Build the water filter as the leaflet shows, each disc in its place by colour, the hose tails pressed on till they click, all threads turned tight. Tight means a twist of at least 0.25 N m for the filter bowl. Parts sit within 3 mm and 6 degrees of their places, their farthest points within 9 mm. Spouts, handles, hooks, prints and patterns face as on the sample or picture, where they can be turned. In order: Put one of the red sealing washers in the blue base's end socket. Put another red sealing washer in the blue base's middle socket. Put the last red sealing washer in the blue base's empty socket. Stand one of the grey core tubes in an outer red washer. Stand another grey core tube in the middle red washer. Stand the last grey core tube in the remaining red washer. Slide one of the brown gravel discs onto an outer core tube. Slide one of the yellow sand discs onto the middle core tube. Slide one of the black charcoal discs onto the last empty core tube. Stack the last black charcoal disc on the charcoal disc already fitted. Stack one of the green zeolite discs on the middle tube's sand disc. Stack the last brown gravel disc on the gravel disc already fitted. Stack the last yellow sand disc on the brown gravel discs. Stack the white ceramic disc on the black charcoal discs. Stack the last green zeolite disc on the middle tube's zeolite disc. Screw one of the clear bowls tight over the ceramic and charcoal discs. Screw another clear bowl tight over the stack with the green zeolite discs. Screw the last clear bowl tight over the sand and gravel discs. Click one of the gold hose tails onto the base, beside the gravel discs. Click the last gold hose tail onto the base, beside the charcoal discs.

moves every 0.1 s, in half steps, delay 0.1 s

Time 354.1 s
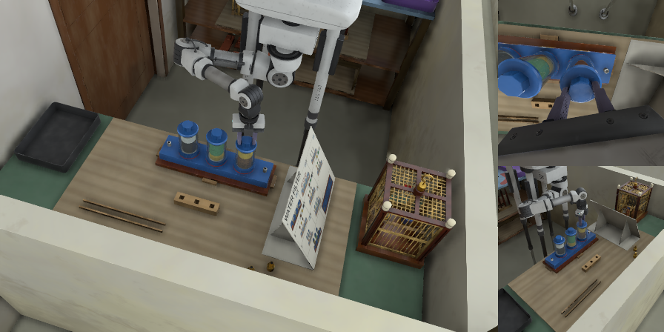C554 R521813501500600500600500504041e461768570

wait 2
R497500500500542500500
R497500500500584500500
R497500500500606500500
R498500501500608500500e510450518
R498500501500606500500
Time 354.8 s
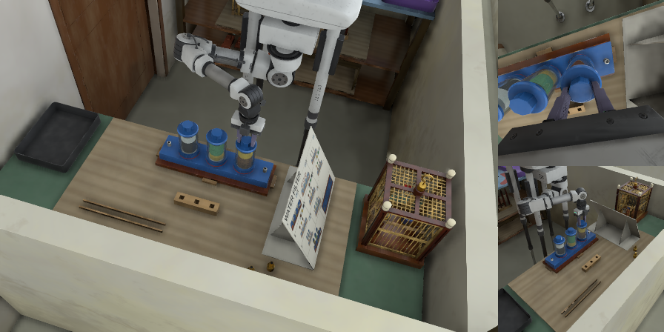C554 R520813501500600500586500449041e462760572

R498500501500606500500
R498500501500606500500
R498500501500606500500
R500500503500606500500
R501500502500606500500e505486504
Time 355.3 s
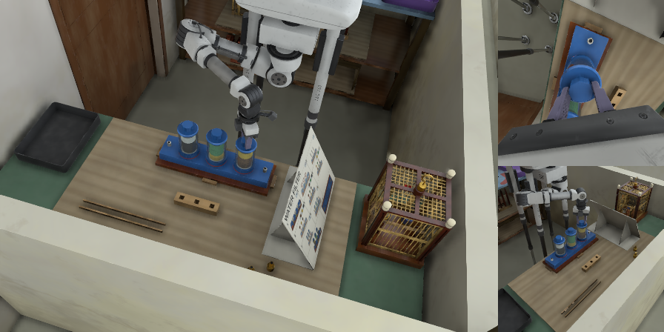C554 R520813502500600500508500400041e466748575

R501500502500604500500e500500500
R501500502502604499500e496508498
R501500502502606499500
R500500500500606500500e500502500
R502500499500606500500e499502498
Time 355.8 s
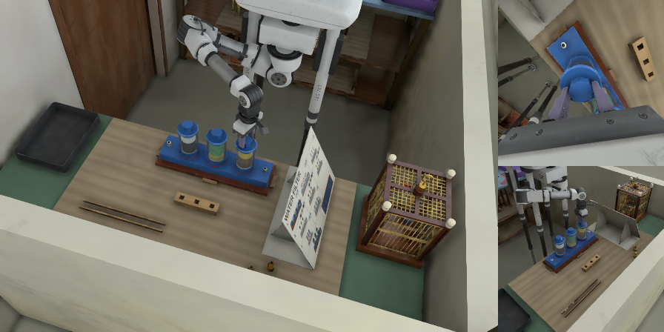C554 R520813502499600500430500428041e466747576

R502500499500606500500e495510496
R502500499499606498500e502498499
R502500499499604498500e497510500
R502500499499604498500e501500502
R500500497499606498500e500500500
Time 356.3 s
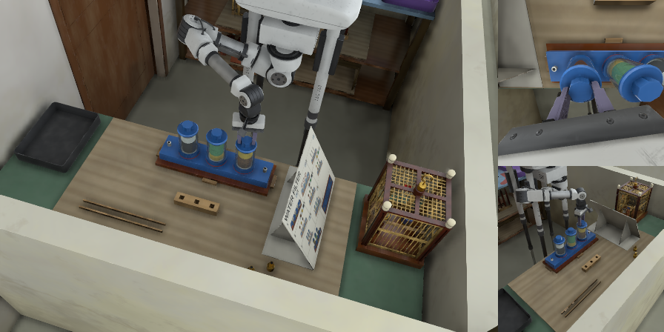C554 R521813502499600500401499515041e466748575

R500500497499606498500e501498502
R500500497499602498500e499506498
R500500497499588498500e497510500
R500500497499572498500
R499500498499552498500
